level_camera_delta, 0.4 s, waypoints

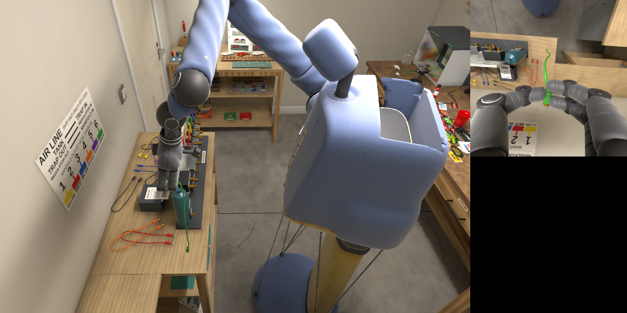R -209 706 627, -17 98 0, 2 0 -100, 2, tips 0 -15 159, 15 6 161, -15 12 161. Base. Camera 2076, 0 69 73, 100 0 0

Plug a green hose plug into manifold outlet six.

R560500550500500499498t500520487i500483489m500483490 B500500500
